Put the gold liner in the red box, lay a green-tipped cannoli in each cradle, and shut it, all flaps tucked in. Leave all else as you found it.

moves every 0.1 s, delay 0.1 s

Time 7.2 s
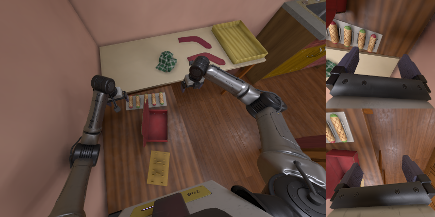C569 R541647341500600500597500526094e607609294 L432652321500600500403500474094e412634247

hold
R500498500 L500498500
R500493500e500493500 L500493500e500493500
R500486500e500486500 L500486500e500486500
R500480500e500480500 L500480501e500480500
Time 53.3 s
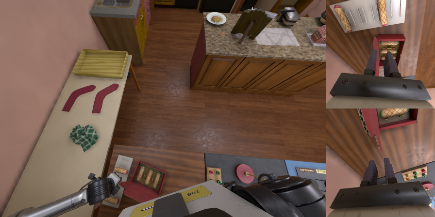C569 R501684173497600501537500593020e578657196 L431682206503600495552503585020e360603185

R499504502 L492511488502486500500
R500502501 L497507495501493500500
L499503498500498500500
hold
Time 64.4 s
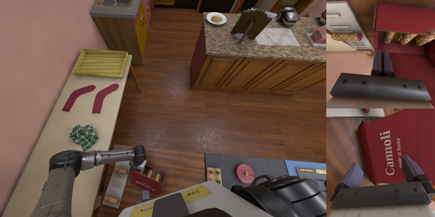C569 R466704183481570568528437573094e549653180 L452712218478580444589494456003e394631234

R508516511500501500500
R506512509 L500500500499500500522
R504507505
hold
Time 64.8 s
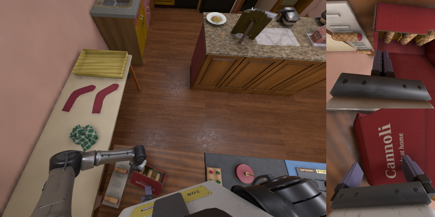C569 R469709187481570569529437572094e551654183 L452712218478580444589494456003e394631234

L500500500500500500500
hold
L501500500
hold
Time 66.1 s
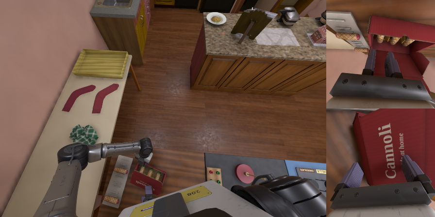C569 R469709187482570569529437572094e551654183 L464704229478581446592498460025e400631241

R502503503 L537471491504498499500
R503505505 L535474491503498500500
R504507507 L529480494
R504507507 L521486496
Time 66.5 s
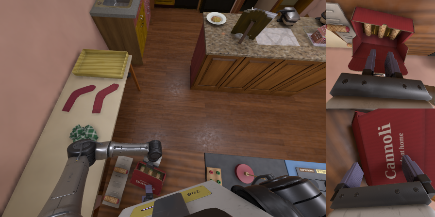C569 R470710188481570569529437572094e552654183 L479692225480585450593500463025e408632246

R504507507 L511493498
R503507507
R503508507
R503508506
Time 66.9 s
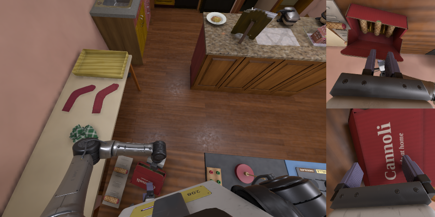C569 R471713191482570569529437572094e553655185 L483690225480584450593500463025e412633247

R503508506
R503507505 L500501500
R502505504 L499508497
L498515494499500500500
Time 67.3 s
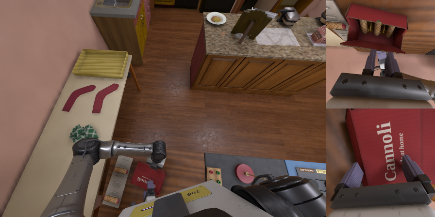C569 R471715192481570569529437572094e553656186 L483690225480584450593500463025e412633247

L499519496496500501500
L501519502492500503500
L502519505490500504500
L501521502491500504500
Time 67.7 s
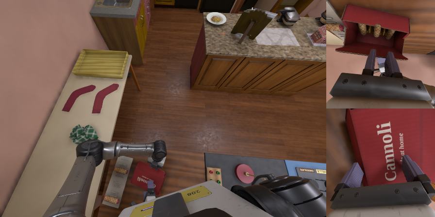C569 R471715192481571568529438573094e553656186 L483696224479581445593500463025e414636246

L499524497494500503500
R502503502501500499500 L497526492497500501500
L495527485501500500500
R502502504 L494526481504500498500
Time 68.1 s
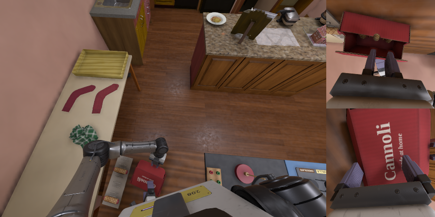C569 R471715192481572567530439574094e553656186 L483706225476575439593500463025e420638245

R502503505501500499500 L493521479507500497500
R502504504498500500500 L493517478509500497500
R502506506494500502500 L495516485510500496500
R503509507489500504500 L498518494510500496500
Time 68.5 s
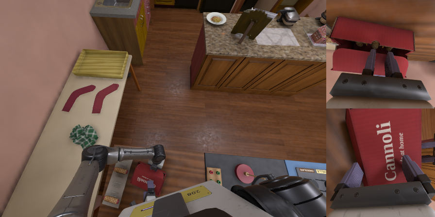C569 R471715192481573566529440574094e553656186 L481714219479583448593500463025e417641240

R503510507488500505500 L501517503509500496500
R503510506491500503500 L502514504508500497500
R502508505496500501500 L501508502
L500503500
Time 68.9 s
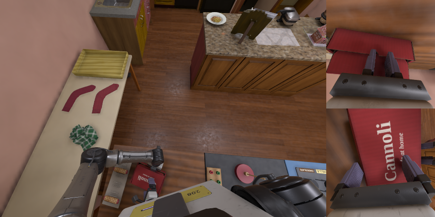C569 R472717194477581555533454582094e558657188 L481721220484590459593500463025e415642237

hold
R502504503501500500500
hold
L501498500
L502489504
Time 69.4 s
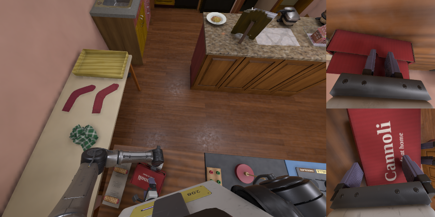C569 R472718194476581554533454583094e559657189 L481721220484590459593500463025e416642237

R502505503500500500500 L504477509500500500540
R502508504498500501500 L506464516500500500540
R502512505495500502500 L508457521500500500540
R502517505492500503500 L507461520500500500540
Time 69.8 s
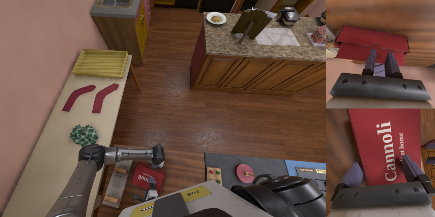C569 R472718194475582552533457584094e559657189 L483710224484590459593500463028e414640240

R502519505491500503500 L506470514500500500540
R502517504493500502500 L503484507500500500540
R502513503496500501500 L501494503500501500540
R502508502498500501500e500502507 L500500501500500500535
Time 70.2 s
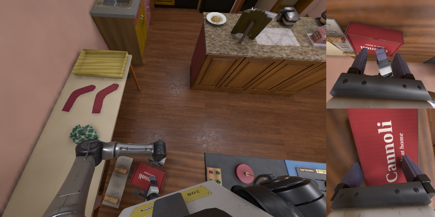C569 R472724194472586542535468588093e561658191 L485700229484590459593500463064e414635246

L501500501500500500500
hold
hold
hold
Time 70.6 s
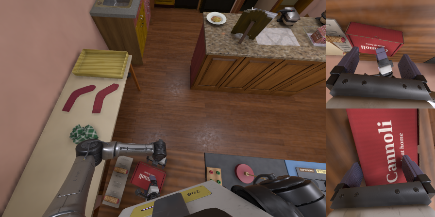C569 R472724194471586542535468588094e561658193 L485700229484590459593500463094e414635246

hold
hold
L501500501
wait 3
R505495498
R509485493
R512471485
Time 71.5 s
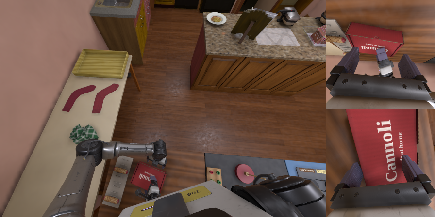C569 R474723194471586542535468588094e562658192 L485700229484590459593500463094e414635246

R512463481 L500500500
R511466483
R508475489
R504486494
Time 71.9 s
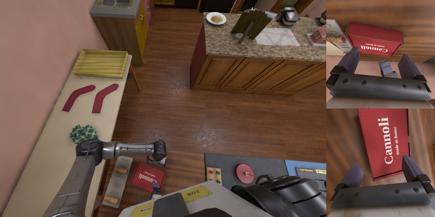C569 R478711188471586541535470589094e570656187 L485700229484590459593500463094e414635246

hold
hold
hold
hold
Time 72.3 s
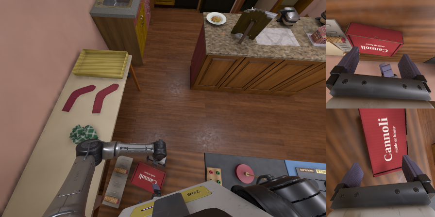C569 R479707186471586541535469589094e571655185 L485700229484590459593500463094e414635246

hold
hold
hold
hold
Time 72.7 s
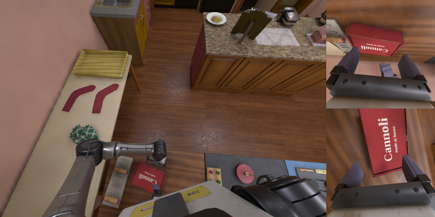C569 R479707186471586541535469589094e571655185 L485700229484590459593500463094e414635246

hold
hold
hold
hold
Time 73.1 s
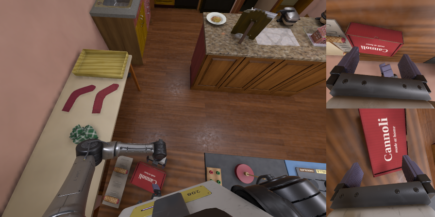C569 R479707186471586541535469589094e571655185 L485700229484590459593500463094e414635246

done
